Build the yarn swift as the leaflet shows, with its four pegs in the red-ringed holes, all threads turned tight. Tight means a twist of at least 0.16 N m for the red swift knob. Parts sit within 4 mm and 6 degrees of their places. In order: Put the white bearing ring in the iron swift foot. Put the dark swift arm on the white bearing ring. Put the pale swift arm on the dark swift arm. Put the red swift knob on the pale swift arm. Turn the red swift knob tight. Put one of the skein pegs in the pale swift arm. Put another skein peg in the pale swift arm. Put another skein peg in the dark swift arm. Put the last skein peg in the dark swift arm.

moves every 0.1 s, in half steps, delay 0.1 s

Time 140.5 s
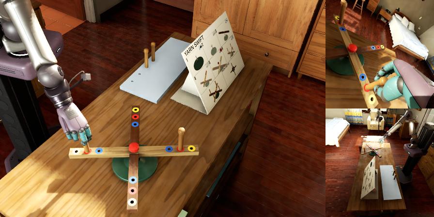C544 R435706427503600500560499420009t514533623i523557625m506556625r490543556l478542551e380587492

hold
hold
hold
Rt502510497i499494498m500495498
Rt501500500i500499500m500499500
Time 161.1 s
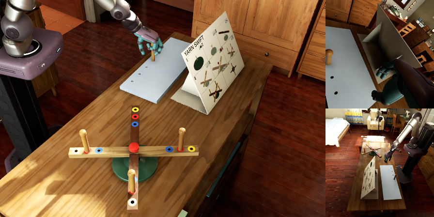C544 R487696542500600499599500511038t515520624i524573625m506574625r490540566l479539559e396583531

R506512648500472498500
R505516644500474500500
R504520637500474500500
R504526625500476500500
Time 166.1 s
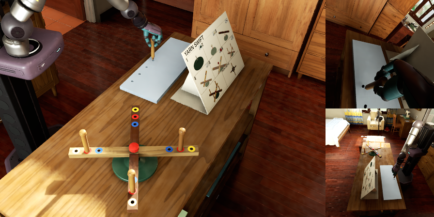C544 R489712584500600500593500537010t515533624i524558625m506558625r490540560l479540554e410594549

R483458368500528500500l500501498
R480466362500530500500t502512497i499492498r500501498
R479470357500530500500m500495498r500501498l500501499
R479472355500532502500t502512496i498492497l500501499
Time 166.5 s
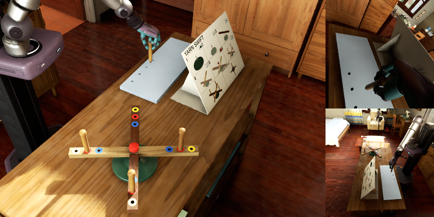C544 R487704563500600500598500522010t515533624i524558626m506558625r490541557l478541552e402587540

R479472355500532502500r500501499
R479472355500532500500t502513496r500502499
R479474355498530500500
R480472353498530500500i498492497
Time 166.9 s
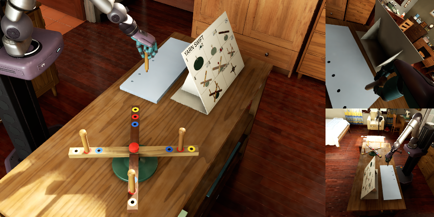C544 R484699538500600500600500503010t515533624i524557626m506558625r490542556l478542551e396583532

R480472353500532500500t502514496
R480472353500532500500
R480474353500532500500
R479474355498530500500
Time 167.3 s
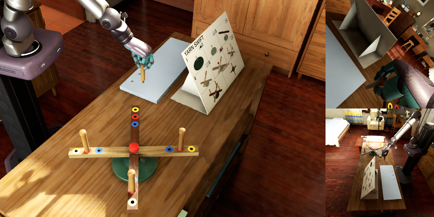C544 R481695513500600500599500484010t515533624i524558626m506558625r490543556l478542551e391581525

R479478357500530500500
R480482362500530500500
R481490368500530500500
R483500378498526500500e519512477
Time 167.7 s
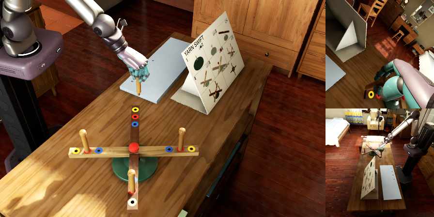C544 R478691491500600500595500469010t515533624i524558626m506558625r490543556l478542551e389581519

R485514408498520500500e523514478
R489526439500514500500
R494522470
hold
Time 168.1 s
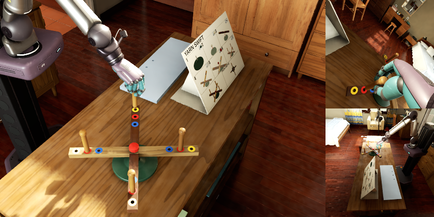C544 R475693471500600500589500454010t515533624i524558626m506558625r490543556l478542551e392583514

R498502498498500500500
hold
hold
R498510502
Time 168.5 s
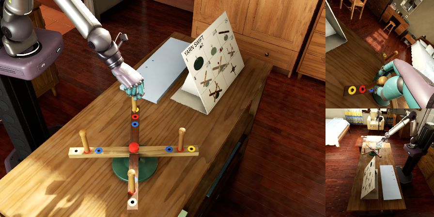C544 R475694470500600500588500453010t515533624i524558626m506558625r490543556l478542551e393584513

R498520502500500498500
R496526501
R496526499
R496524499
